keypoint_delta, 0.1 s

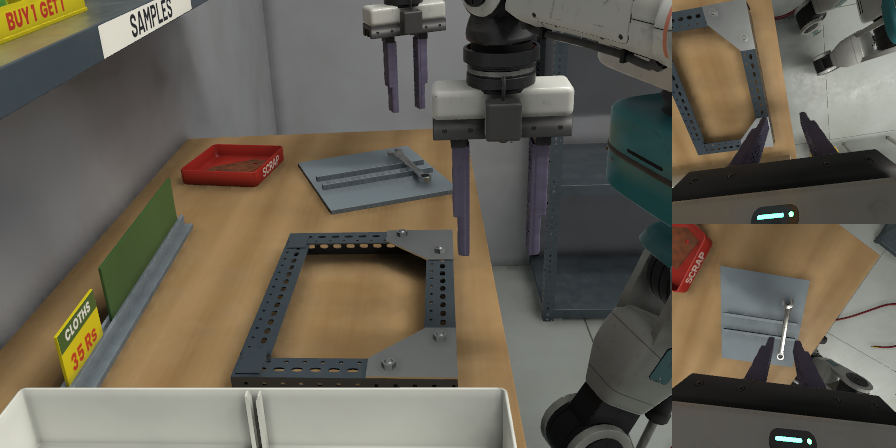R 96 346 1262, 0 100 0, 97 0 26, 36. L 143 346 705, 0 100 0, 99 0 -12, 58. Base. Camera 478, -3 41 91, 100 7 0

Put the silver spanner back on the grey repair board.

done
